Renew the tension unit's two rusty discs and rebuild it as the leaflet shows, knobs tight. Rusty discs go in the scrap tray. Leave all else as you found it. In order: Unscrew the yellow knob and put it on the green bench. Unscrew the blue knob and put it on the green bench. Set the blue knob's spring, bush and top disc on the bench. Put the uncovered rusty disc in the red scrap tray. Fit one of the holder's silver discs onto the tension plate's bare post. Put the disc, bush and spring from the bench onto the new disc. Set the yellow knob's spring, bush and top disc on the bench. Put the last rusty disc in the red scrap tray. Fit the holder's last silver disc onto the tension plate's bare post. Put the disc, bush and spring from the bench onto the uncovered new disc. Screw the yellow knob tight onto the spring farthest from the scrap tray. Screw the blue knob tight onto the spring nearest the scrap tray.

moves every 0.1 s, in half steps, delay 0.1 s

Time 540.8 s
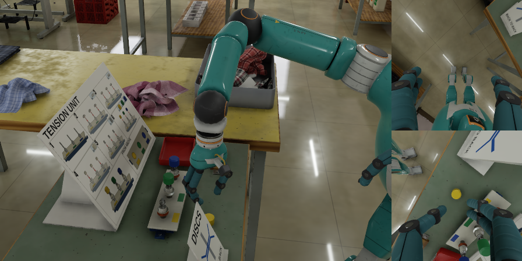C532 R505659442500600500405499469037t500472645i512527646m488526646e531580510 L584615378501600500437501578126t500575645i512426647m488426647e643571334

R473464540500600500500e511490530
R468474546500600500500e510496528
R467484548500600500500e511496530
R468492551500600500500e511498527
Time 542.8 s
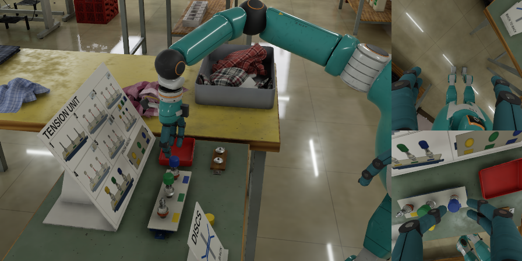C532 R482654478500600500530500595034t500474645i512525646m488525646e536582527 L584615378500600500437501578126t500575645i512426647m488426647e643571334

R487534525t500508498i500494499m500494499
R496530509t500500501i500499500m500500501
R500518500t500506499i500495499m500495499
Rt500497502i500502501m500502501
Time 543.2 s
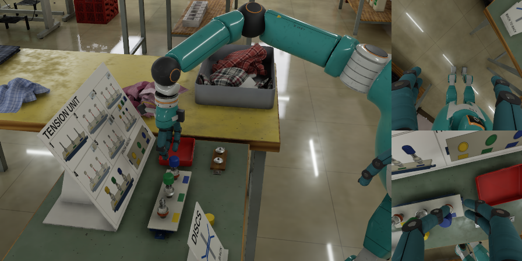C532 R480660482500600500530500595027t500478645i512521646m488523646e536583527 L584615378500600500437501578126t500575645i512426647m488426647e643571334

Rt500498501m500500501
Rm500501501
R502500497
R509500484e498492492
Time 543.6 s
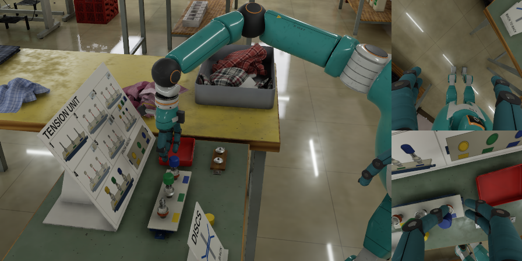C532 R480660481500600500530500595030t500476646i512523647m488523647e536583527 L584615378500600500437501578126t500575645i512426647m488426647e643571334

R517498473
R519498472
R529500476
R533500491
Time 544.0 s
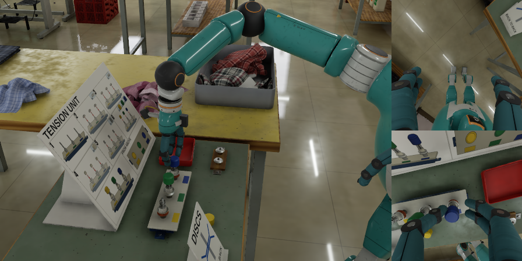C532 R484660475499600500530500595033t500473646i512523647m488523647e536582525 L584615378501600500437501578126t500575645i512426647m488426647e643571334

R532500503t500504499
R527500514
R522500525t500506498
R512500532t500507498
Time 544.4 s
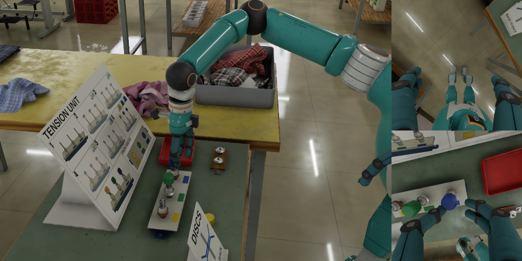C532 R490660477499600500530500595034t500472646i512523647m488523647e538582530 L584615378500600500437501578126t500575645i512426647m488426647e643571334

R500500539t500508498
R483500539
R470500533500502500500t500505499
R466500513t500501500
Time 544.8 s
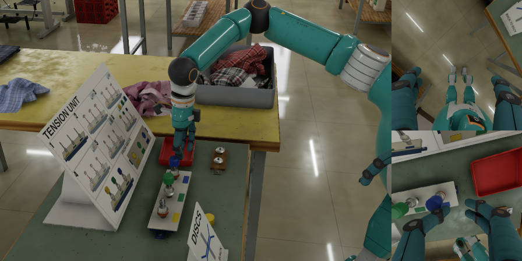C532 R488660484500600500530500595026t500480644i512523647m488523647e540583534 L584615378500600499437501578126t500575645i512426647m488426647e643571334

R468500497t500499501
R473500483t500496501
R481500475t500494502
R491500467t500492502
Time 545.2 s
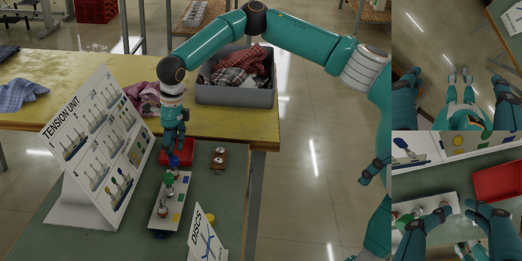C532 R482660482500600500530500595023t500483644i512523647m488523647e537583529 L584615378500600499437501578126t500575645i512426647m488426647e643571334

R503500463t500491502
R518500466t500490502
R529502476
R532502493
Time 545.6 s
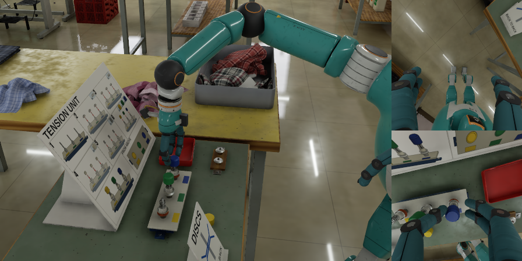C532 R484660475500600500530500595034t500472646i512523647m488523647e536583526 L584615378501600500437501578126t500575645i512426647m488426647e643571334

R530500502
R525500513t500502500
R521500522t500504500
R513500531t500506499
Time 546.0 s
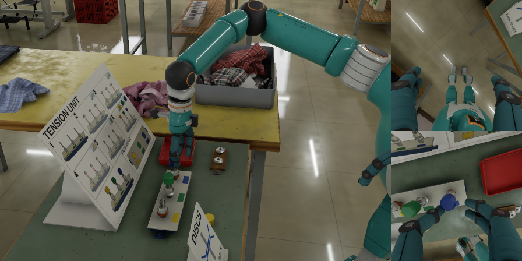C532 R490660477500600500530500595037t500469647i512523647m488523647e538583531 L584615378500600500437501578126t500575645i512426647m488426647e643571334

R502500536t500508499
R485500536t500510498
R468500532t500509498
R460500516e491494484
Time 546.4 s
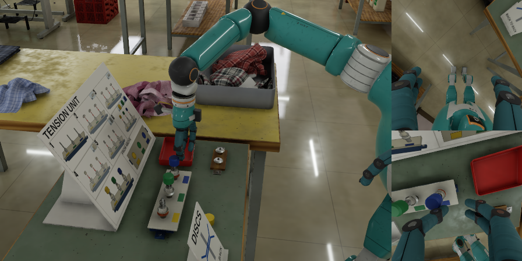C532 R489659484500600500530500596027t500479645i512523647m488523647e540583534 L584615378500600499437501578126t500575645i512426647m488426647e643571334

R463500497
R472498481t500499500
R481502475t500497501
R492500470t500494502
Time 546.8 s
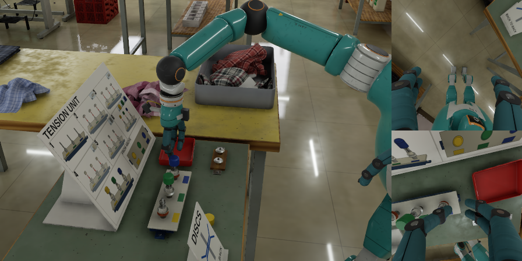C532 R482659482500600500530500595022t500484643i512523647m488523647e537582528 L584615378501600499437501578126t500575645i512426647m488426647e643571334

R504500466t500492503
R516500467t500490503
R529500472t500491502
R538502487
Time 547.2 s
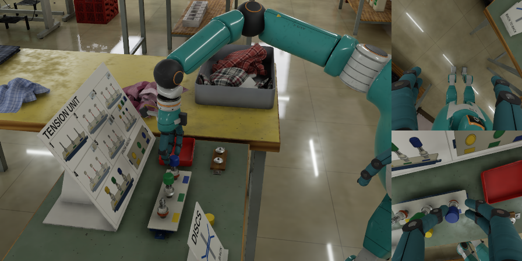C532 R484659475500600500530500595033t500473647i512523647m488523647e536582525 L584615378501600500437501578126t500575645i512426647m488426647e643571334

R533500501
R527500514t500501499
R520500524t500503499
R513500531t500506499
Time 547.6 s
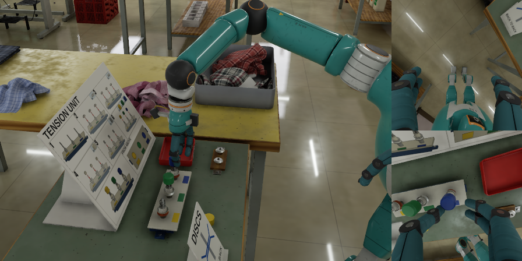C532 R490659477500600500530500595038t500468647i512523647m488523647e539582531 L584615378500600500437501578126t500575645i512426647m488426647e643571334

R501500534t500508499
R485500536t500509498
R470500533t500508498
R461502514
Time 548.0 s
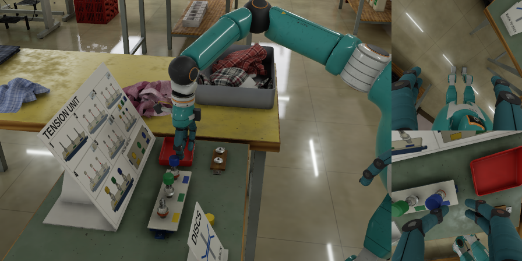C532 R489659484500600500530500595028t500478645i512523647m488523647e541583534 L584615378500600499437501578126t500575645i512426647m488426647e643571334

R463504497
R472504481t500499501
R480506472t500496501
R493506468t500494502
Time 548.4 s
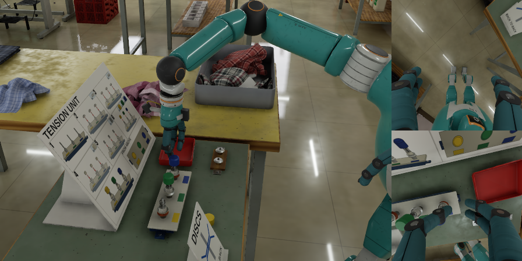C532 R482660482500600500531500595022t500484643i512523647m488523647e537583528 L584615378500600499437501578126t500575645i512426647m488426647e643571334

R503504463t500491503
R516498460t500490503e492492480
R523496460t500491502e495488482
R516496477
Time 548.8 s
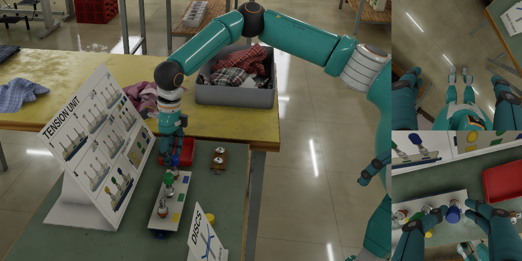C532 R484660474500600500530500595032t500474646i512523647m488523647e535581524 L584615378501600500437501578126t500575645i512426647m488426647e643571334

R505498493t500501500
Rt500503499
hold
Rt500505500i500496500m500496500
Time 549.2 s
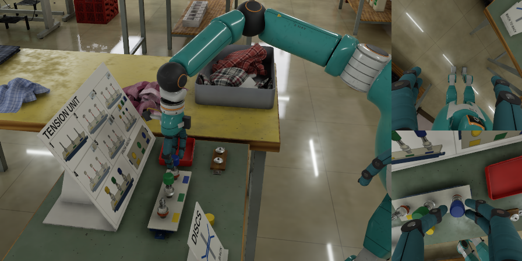C532 R484659473500600500530500595031t500475646i512523647m488523647e535581524 L584615378501600500437501578126t500575645i512426647m488426647e643571334

R500500500500496500500t500505500i500495500m500495500
R500500500500490500500t500505500i500495500m500495500
R500500500500480500500t500501500i500499500m500499500
R500500500500464500500t500506498i500496499m500496499
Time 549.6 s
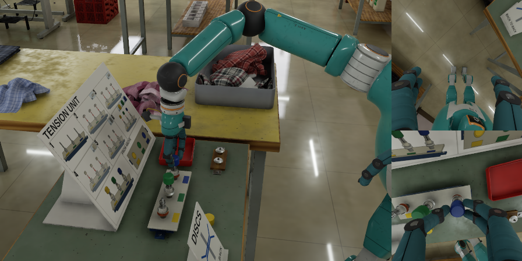C532 R484659473500600500522500598023t500479646i512519647m488519647e535581524 L584615378500600500437501578126t500575645i512426647m488426647e643571334

R502500501500434500500t500512496i500492497m500492497
R502500501501406498500i500492497m500491497
R502500501501392498500t500511496i500492497m500491497
R502498501500390500500t500513495i500492497m500491497e500498500
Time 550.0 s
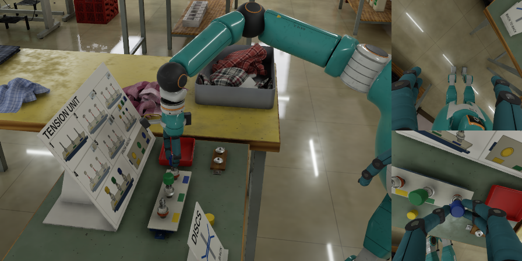C532 R484660473500600500460500592019t500481645i512517646m488517646e535583524 L584615378500600500437501578126t500575645i512426647m488426647e643571334

R502498501500390500500t500514494i500491497m500490496
R502498501502390501500t500515494m500489496
R501498503502390501500t500516494i500489497m500488496
R501498503501390498500t500515494
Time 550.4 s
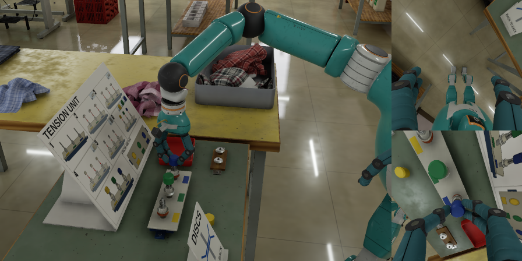C532 R485660473500600500405500531018t500482645i512517646m488517646e535583525 L584615378500600500437501578126t500575645i512426647m488426647e643571334

R501498503501392498500e502498501
R501498503500390500500
R498498503500390500500
R498498503500390500500
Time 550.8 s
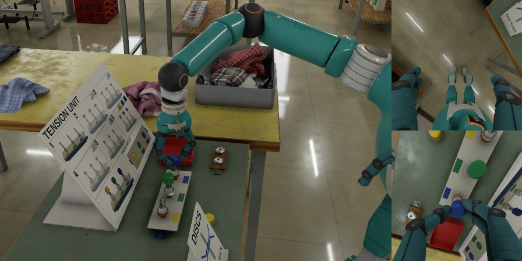C532 R485659474500600500413500451018t500482645i512517646m488517646e535583525 L584615378501600500437501578126t500575645i512426647m488426647e643571334

R498498503502390501500e500498500
R499498502502390501500
R497498501501392498500
R497496501501392498500
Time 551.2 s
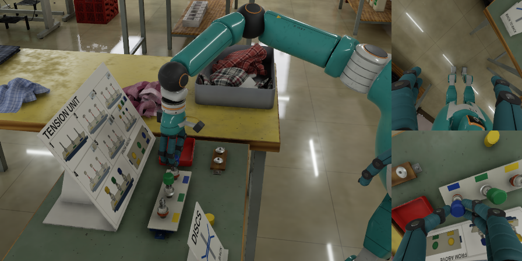C532 R485659474500600500478500403018t500482645i512517646m488517646e535584526 L584615378500600500437501578126t500575645i512426647m488426647e643571334

R497498501500390500500
R497498501500390500500e501496498
R498496499502390501500
R498496499502390501500
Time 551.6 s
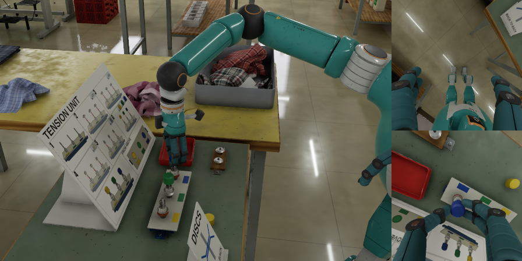C532 R484659474500600500558500418018t500482645i512517646m488517646e535584525 L584615378501600500437501578126t500575645i512426647m488426647e643571334

R498496499500390500500
R498494499500390500500
R499494497500390500500e498498496
R501496498503390499500
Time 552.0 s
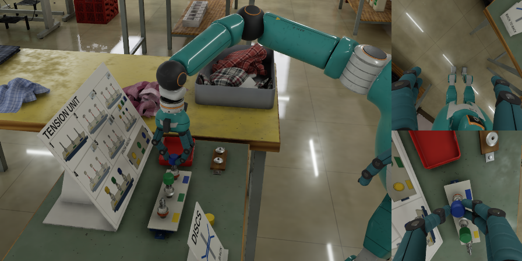C532 R484658474500600500599500487018t500482645i512517646m488517646e535585525 L584615378500600500437501578126t500575645i512426647m488426647e643571334

R501498498502390501500
R501500498500398500500t500513495
R500498500500438500500
R502500501501478498500
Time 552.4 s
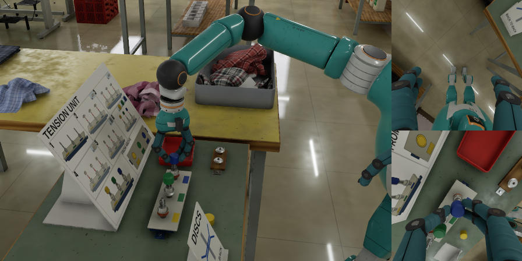C532 R484658474500600500585500553018t500482645i512517646m488517646e535585526 L584615378501600500437501578126t500575645i512426647m488426647e643571334

Rt500511496i500491496m500490496
R500500500500500500500t500509497i500493497m500492497
R500498500
R501486498
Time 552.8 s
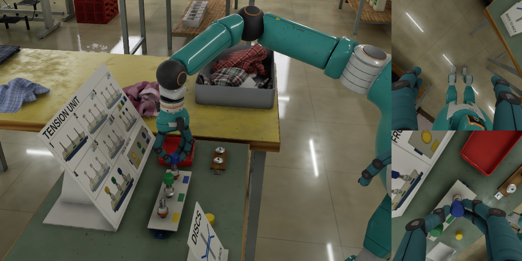C532 R484658474500600500584500555018t500482645i512517646m488517646e535585526 L584615378501600500437501578126t500575645i512426647m488426647e643571334

R507474497500504500500
R521472498500522500500
R538478495500546500500
R546488490500574500500e515488520
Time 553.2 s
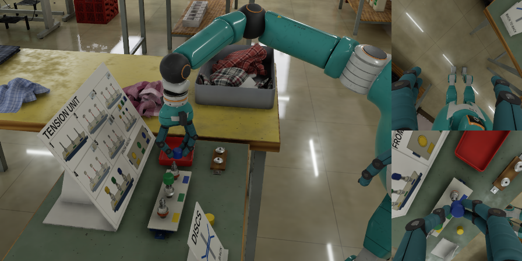C532 R489653473500600500592500539018t500482645i512517646m488517646e537584528 L584615378501600500437501578126t500575645i512426647m488426647e643571334

R548496490500594500500t500511496i500492498m500491497e513488516
R550500491498604499500t500512495i500491497m500490496
R550504491498606499500t500514495i500490497m500488496
R549514492498606499500t500515494i500489496
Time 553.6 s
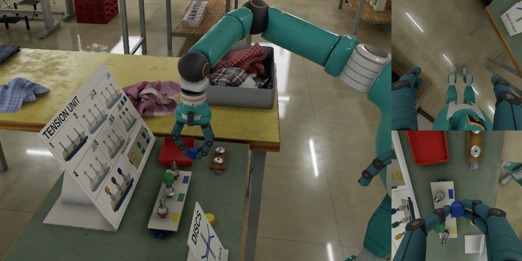C532 R500652471500600500594500465018t500482645i512517646m488517646e540582532 L584615378501600500437501578126t500575645i512426647m488426647e643571334

R545522492500606500500
R536532493500606500500
R528542495498608499500
R516548499498606499500
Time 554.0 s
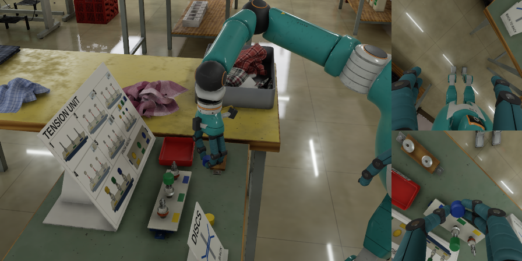C532 R508659469499600500539500408018t500482645i512517646m488517646e540584534 L584615378500600500437501578126t500575645i512426647m488426647e643571334

R508550498498606499500e494502491
R503552499498600499500
R500550500500586500500
R501552503500558500500
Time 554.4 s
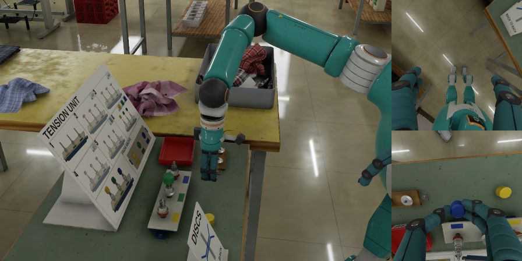C532 R509671469500600500467500406018t500482645i512517646m488517646e538585531 L584615378500600500437501578126t500575645i512426647m488426647e643571334

R502550501500528500500
R502542501500512500500
R500528500
R500514500
